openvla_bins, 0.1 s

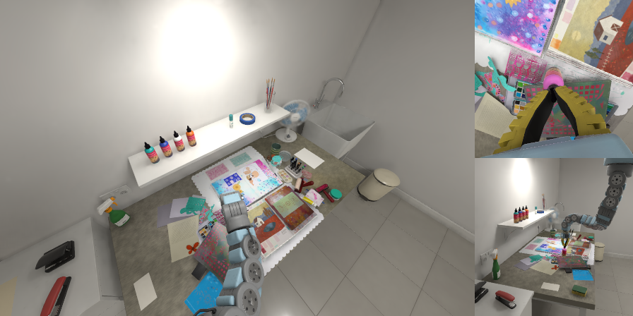R -37 343 895, 0 68 74, 94 25 -23, 3. Base. Camera 1027, 0 -67 -74

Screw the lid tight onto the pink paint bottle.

128 128 128 128 128 128 1 128 128 128
